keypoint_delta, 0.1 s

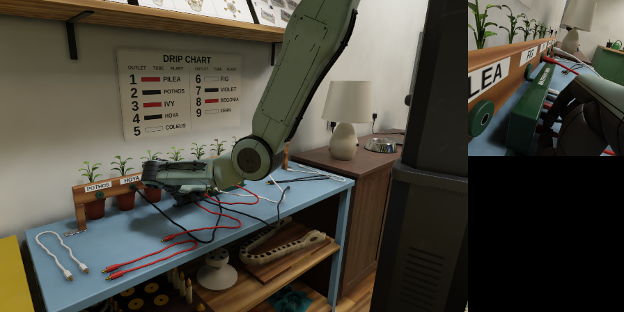R -154 459 990, -6 89 45, 79 -24 57, 2, tips 22 40 129, 24 69 132, 8 54 75, -14 52 67. Base. Camera 1263, 0 28 96, 100 -1 0

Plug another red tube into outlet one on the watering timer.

R500500500496502498503499503t500498500i500501499m500500500r500500500
